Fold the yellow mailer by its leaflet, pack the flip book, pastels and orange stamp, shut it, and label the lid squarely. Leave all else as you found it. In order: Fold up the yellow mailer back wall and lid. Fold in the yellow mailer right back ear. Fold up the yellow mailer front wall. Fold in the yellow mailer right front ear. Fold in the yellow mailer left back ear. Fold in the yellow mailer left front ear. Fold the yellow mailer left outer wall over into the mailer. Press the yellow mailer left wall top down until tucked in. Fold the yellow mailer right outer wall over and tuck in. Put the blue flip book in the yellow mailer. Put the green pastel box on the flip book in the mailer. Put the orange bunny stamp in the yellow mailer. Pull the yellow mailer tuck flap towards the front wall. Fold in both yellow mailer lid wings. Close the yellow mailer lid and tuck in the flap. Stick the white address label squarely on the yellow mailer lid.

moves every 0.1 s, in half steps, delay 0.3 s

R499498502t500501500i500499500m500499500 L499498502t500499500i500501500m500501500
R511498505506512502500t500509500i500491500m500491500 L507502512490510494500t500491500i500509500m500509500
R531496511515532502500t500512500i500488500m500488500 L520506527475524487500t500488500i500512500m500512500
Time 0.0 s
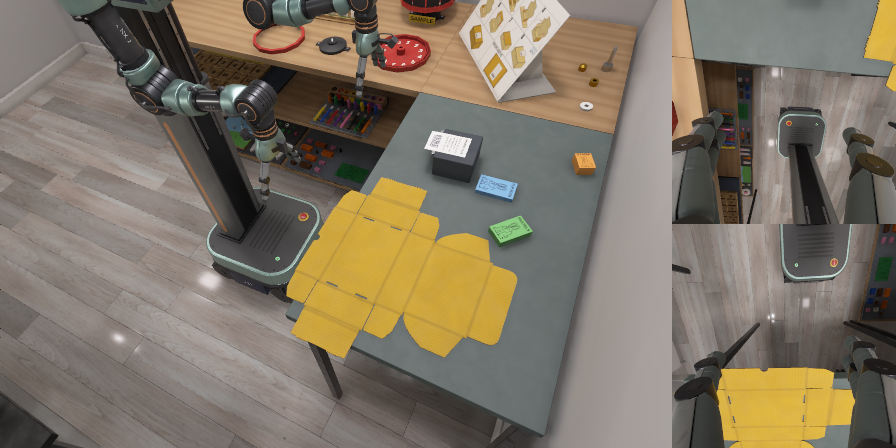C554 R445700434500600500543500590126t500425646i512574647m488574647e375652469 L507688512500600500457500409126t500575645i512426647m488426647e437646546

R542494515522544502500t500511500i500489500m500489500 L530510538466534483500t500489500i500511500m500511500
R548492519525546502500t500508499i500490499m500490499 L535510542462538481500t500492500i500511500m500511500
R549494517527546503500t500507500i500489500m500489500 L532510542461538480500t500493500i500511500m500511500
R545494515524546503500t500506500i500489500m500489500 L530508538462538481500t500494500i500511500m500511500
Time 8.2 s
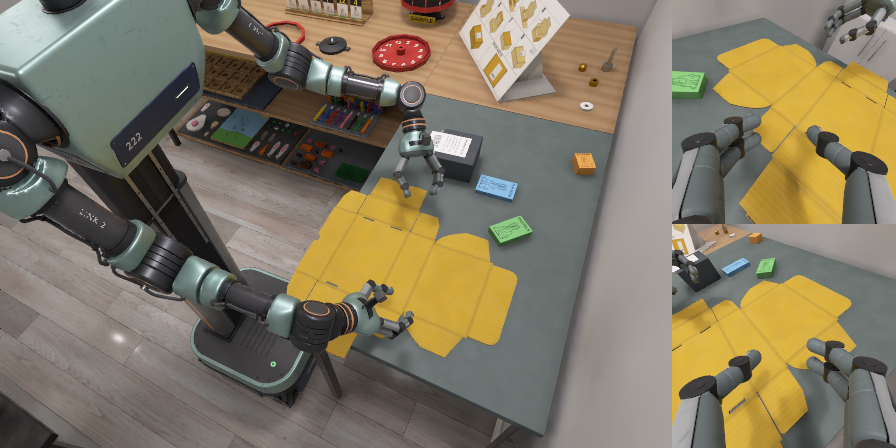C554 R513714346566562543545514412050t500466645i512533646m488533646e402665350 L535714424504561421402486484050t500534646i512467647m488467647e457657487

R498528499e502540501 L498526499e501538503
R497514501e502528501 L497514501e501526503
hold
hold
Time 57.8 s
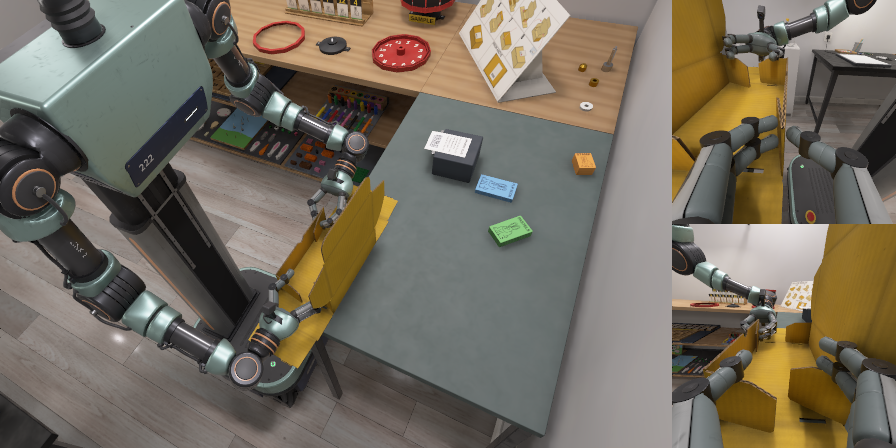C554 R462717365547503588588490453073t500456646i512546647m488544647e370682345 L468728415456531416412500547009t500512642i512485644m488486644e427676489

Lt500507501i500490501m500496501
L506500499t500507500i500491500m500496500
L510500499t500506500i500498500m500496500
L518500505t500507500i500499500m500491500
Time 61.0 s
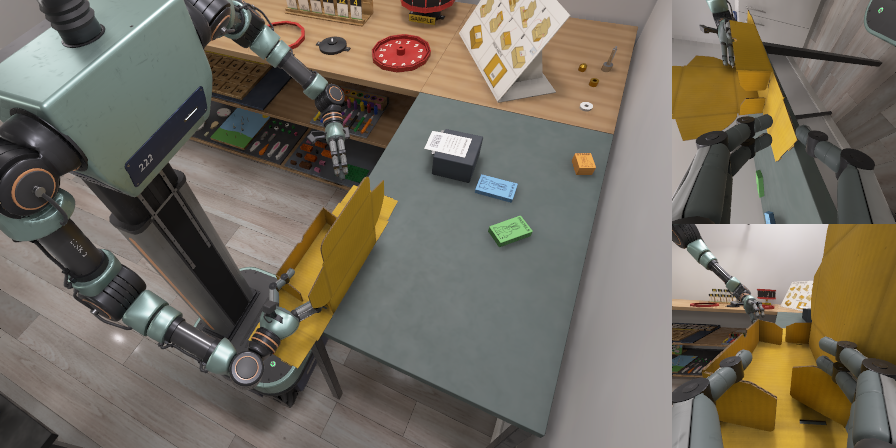C554 R463717366547503588588490453073t500456646i512546647m488545647e371682346 L483729458511541409495591540026t500522646i512480647m488480646e423648524

R504524509 L524502458
Rt500496500 L523496460t500504500i500495500m500496501
L520476468499506502500t500508500i500491500m500491501
Rm500496500 L518454476497510501500i500492500m500492500
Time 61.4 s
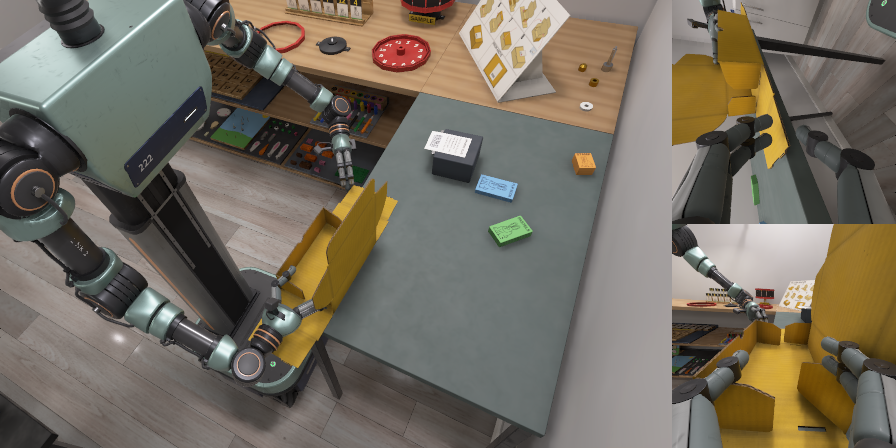C554 R464717367549503587587490452081t500452646i512548647m488551647e371682347 L487734452510540409496592540026t500522646i512480647m488480646e424657516

Rm500495500 L516444479496514500500
Rm500494500 L512444477494514501500t500503500m500497500
L512444474492516502500t500509499i500492500m500492500
Rt500502500i500498500m500497500 L509446470487518501500t500509499i500493500
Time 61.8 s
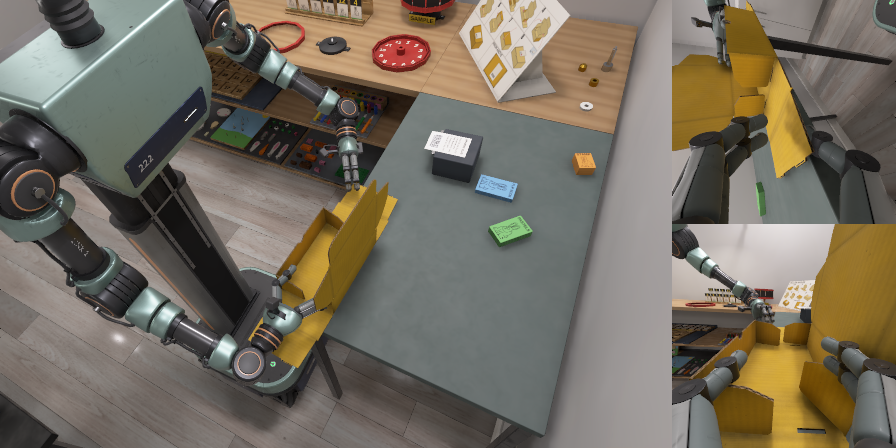C554 R464717367549503587587490452083t500450646i512548647m488552647e371682348 L491729445506540408497592540039t500528646i512473647m488473647e427658515

Rt500506500i500496500m500495500 L510448466483518501500t500507499
Rm500496501 L508450462482520503500
Rt500503500i500498500 L504456460481522504500
R499524502t500500501m500497500 L504462457481522504500t500498500
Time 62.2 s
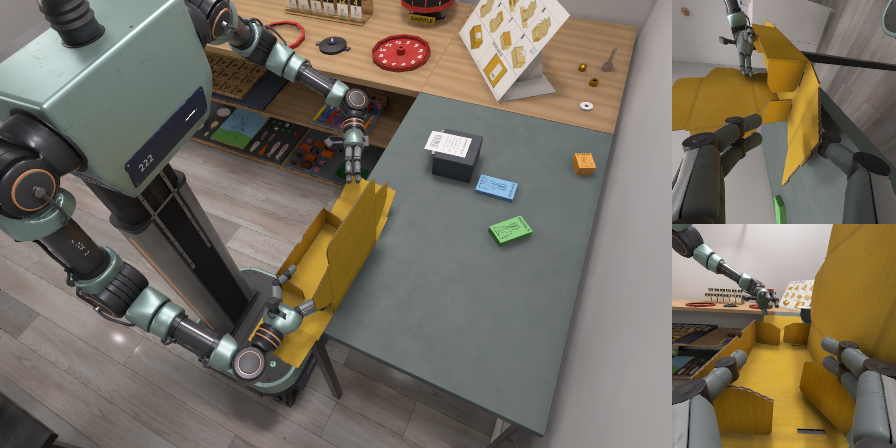C554 R465717367549504587587490452083t500450646i512548647m488551646e372682347 L492717440495534406501594534055t500538645i512467647m488467647e432657517

Rt500498500i500501500 L504466453478524505500t500497500
Ri500502500 L502474452477526507500t500496500
Rt500498500 L499480450476526508500t500495500
Ri500502500 L496486447475524510500
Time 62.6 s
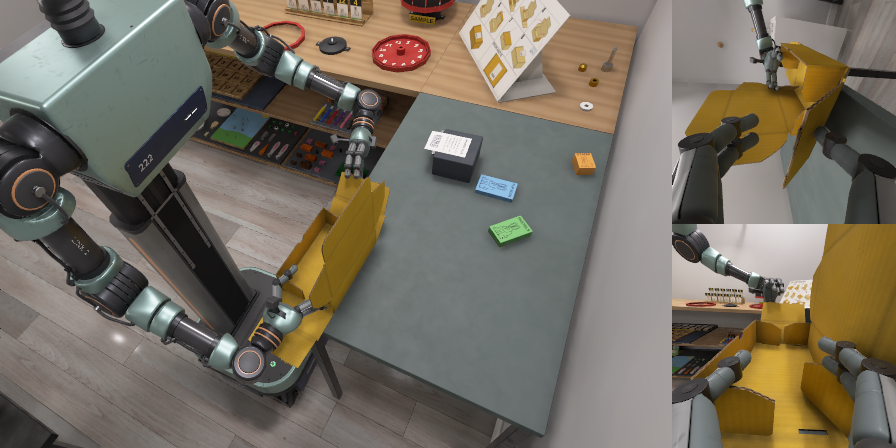C554 R464717368549504587587490452077t500454646i512545647m488551647e371682348 L493707432479520404504598520061t500542645i512465647m488464647e437662510

Rm500499500 L493494448473524513500t500496500
Rt500499500 L492498452475522513500t500497501
Rt500499500i500501500 L496498469486512507500
L500504488496504502500i500501500m500501500
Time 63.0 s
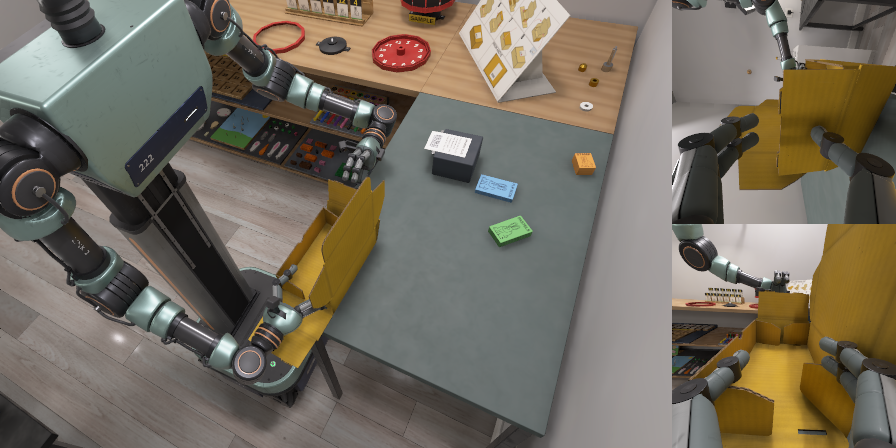C554 R465717368549504587587490452079t500452646i512547647m488550646e371682348 L492701421461501408500600501057t500538645i512465647m488464647e444672493

L503524499
Rt500499500 L503544502503500499500
L502552501504500498500t500502500m500501500
L501550498509500494500t500504500
